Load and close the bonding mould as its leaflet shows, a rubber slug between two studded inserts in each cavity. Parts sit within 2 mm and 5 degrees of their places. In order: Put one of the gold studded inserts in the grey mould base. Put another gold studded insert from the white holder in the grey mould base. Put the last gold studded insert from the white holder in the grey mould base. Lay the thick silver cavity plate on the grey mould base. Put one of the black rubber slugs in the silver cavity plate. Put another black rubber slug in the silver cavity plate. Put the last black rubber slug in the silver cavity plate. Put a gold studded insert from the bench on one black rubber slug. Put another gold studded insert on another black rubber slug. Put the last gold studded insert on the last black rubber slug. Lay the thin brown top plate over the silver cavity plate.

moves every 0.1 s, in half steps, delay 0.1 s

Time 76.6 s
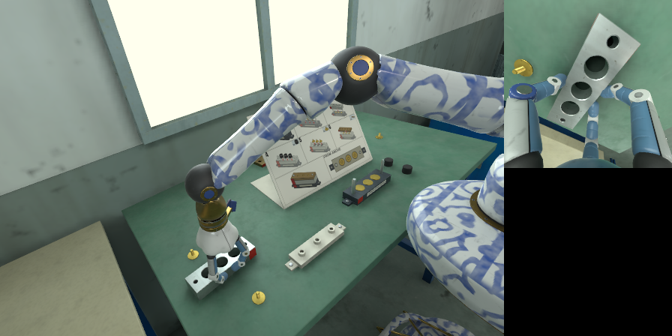C531 R468633361495600505566507426047t500457646i515520641m484520642e541534374

R500518503
R500520500t500530490i488479491m511479491
R500522500
Ri490480492m510480492
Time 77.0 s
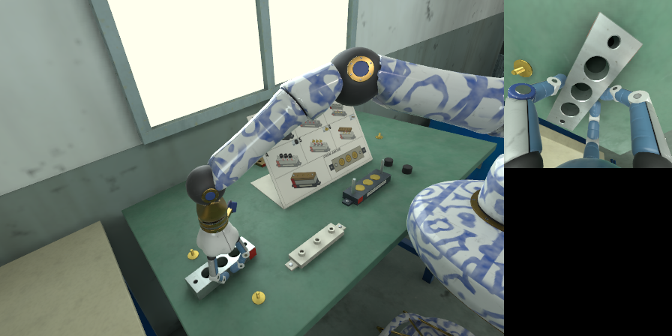C531 R467634361494600506566508426044t500457646i512520640m488520640e541535374

hold
R500518503
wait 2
R500514503
R500510503
R500508503
R500502503
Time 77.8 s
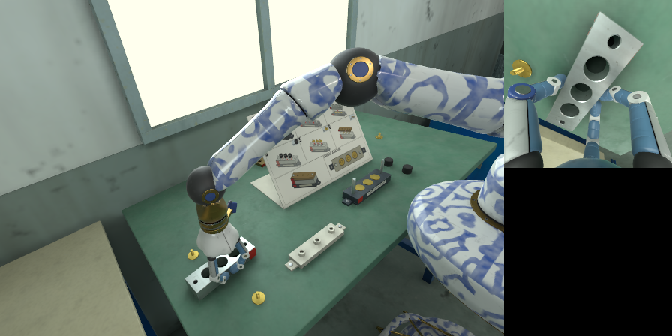C531 R467634361495600506566508426044t500457646i511520640m489520640e541535374

R500498503
R500494503
R500488503
R500478503
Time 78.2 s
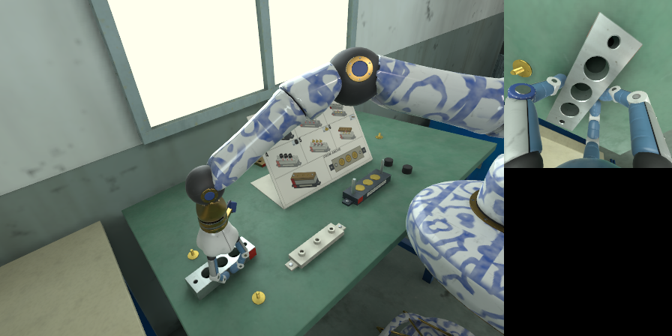C531 R467634361495600505567507426044t500457646i510520640m489520640e541535374

R504462505
R512442509500506500500
R532430521498522501500
R551416536498540501500
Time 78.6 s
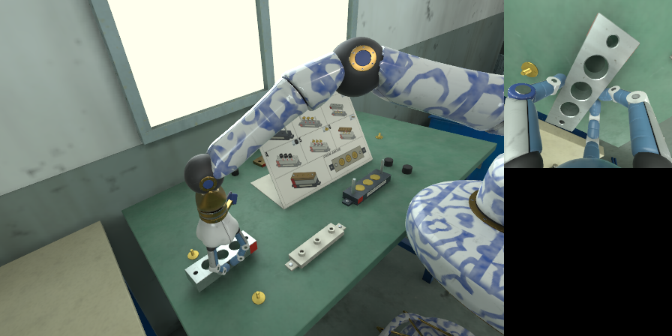C531 R469627363496600505564506423043t500456646i510520640m490520640e543531375

R573420554498558501500
R586432564497572502500
R589450567496578501500
R586458564497578500500
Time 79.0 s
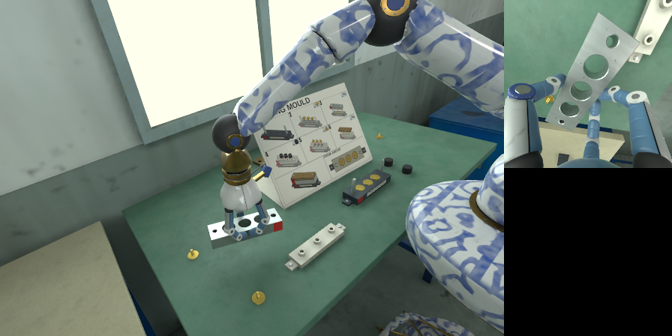C531 R485614374496600503523504403043t500456646i510520640m490520640e555513381

R584466561496578498500
R581470561496578498500
R577474562499578498500
R577476562499580498500
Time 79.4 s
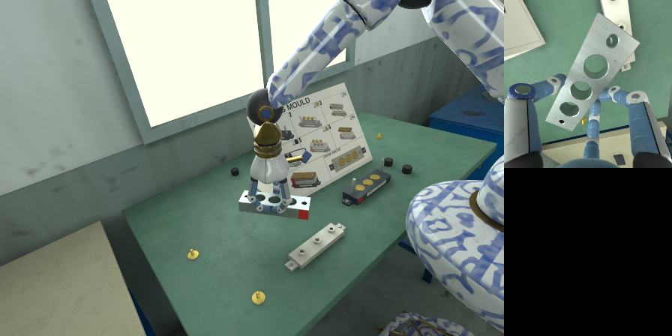C531 R502610388498600501467500406043t500456646i510520640m490520640e569500384

R574478561498580497500
R572480563498580497500
R571484561499578496500
R571486561499578496500
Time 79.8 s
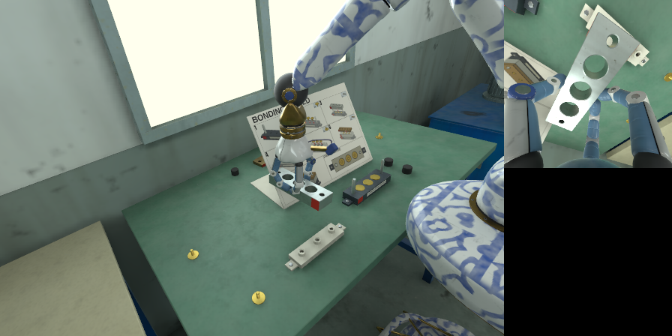C531 R518607401499600499419499441043t500456646i510519640m490520640e579493384

R571488564499578496500
R570492567498578494500
R572494568499578493500
R573496570499576493500
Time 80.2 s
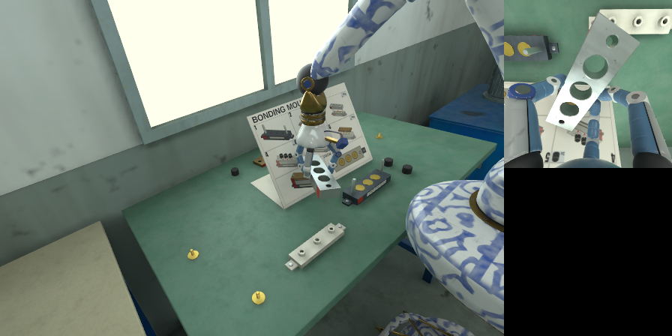C531 R533607415500600497400500496043t500456646i510519640m490520640e585490386

R574500574499576493500
R576502577501576492500
R576502577502570493500
R570502572501562494500
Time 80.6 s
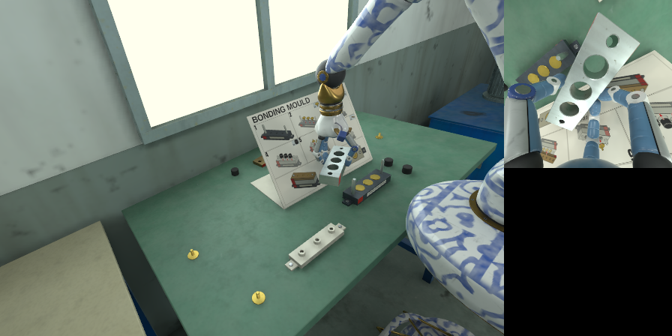C531 R549610432503600496414505551043t500456646i510519640m490520640e588491390

R560500563501550494500
R550498550501536494500
R534494534500522497500
R525492521500514497500
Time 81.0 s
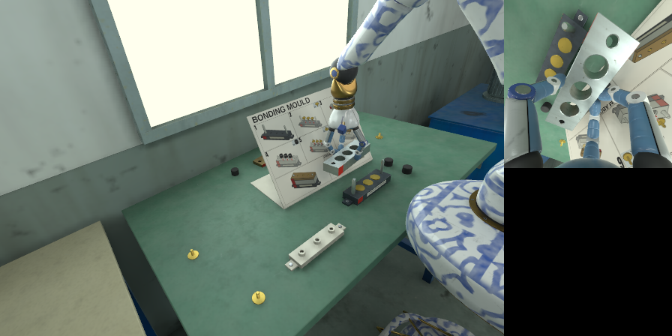C531 R561612445504600495436506577043t500456646i510519640m490520640e590493396

R510492510
R501492502
R499490498500500500500
R502490499
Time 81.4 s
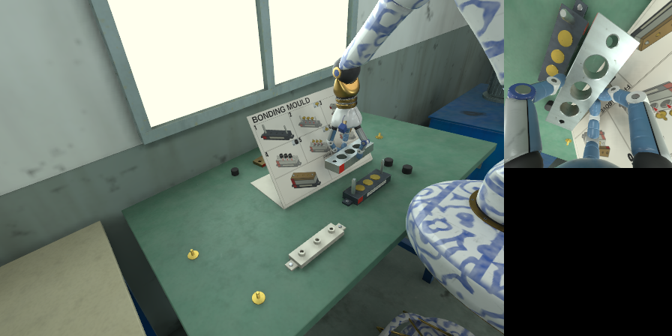C531 R563612447504600495439507579043t500456646i510519640m490520640e590494397

hold
hold
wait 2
R502488499497500500500
R500488497
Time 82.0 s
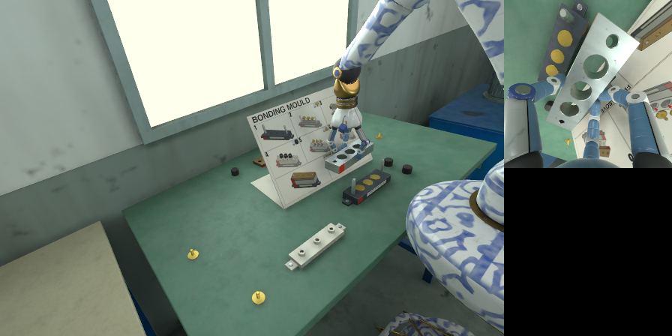C531 R563612447504600495439506579043t500456646i510519640m490520640e590494397

hold
hold
hold
R508488491
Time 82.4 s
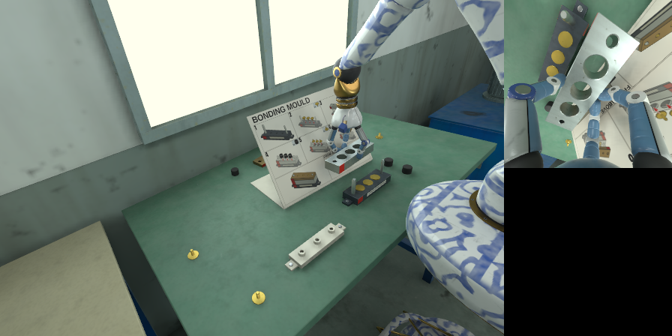C531 R563612446504600494439507579043t500456646i510519640m490520640e590494397

R515488480
R528488468
R535490460497502500500
R538490455496502501500
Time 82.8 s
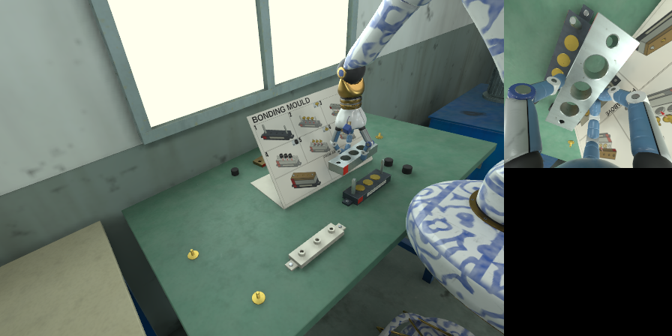C531 R566612443504600495439506579043t500456646i510519640m490520640e592492395

R535492457497500502500
R528494465
R518496478497500500500
R508494491
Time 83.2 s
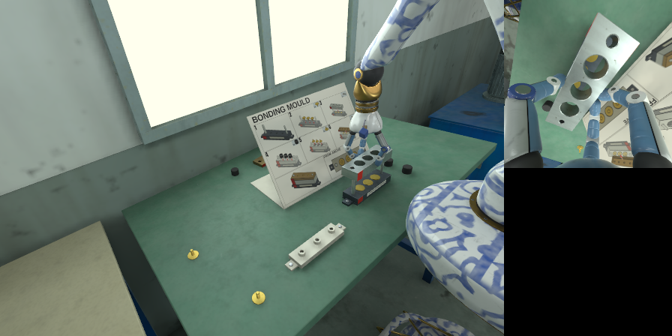C531 R574613434502600494440506580043t500456646i510519640m490520640e597488391

R502492496
hold
hold
R500490500
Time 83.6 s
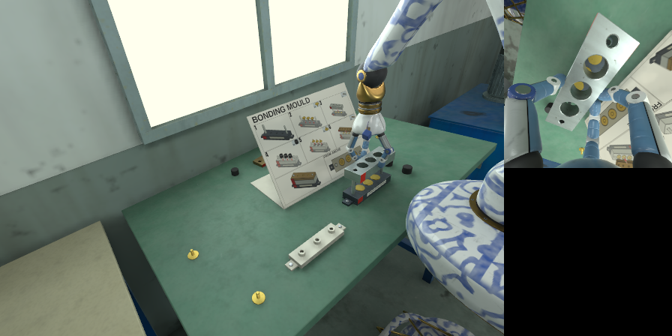C531 R574613433502600493440507580043t500456646i510519640m490520640e597488391

hold
hold
R502494499
R502498499
R500500500
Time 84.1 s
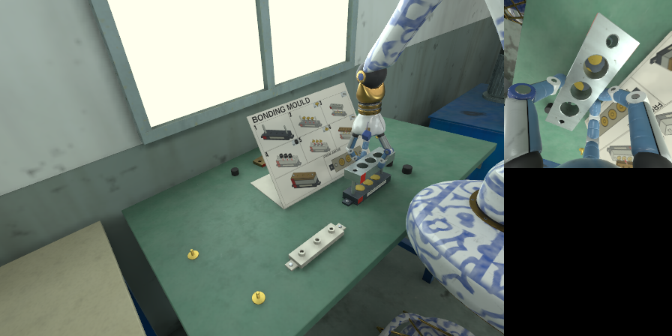C531 R575614433502600493440507580043t500456646i510519640m490520640e597488391

R500500500
R500500500
R502500499
R500502497
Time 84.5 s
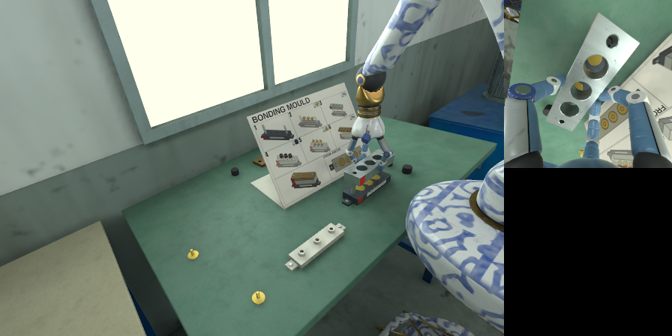C531 R574616433502600493440507580043t500456646i510520640m490520640e596489392

R500502497
R502500499
R502500499
R500500497
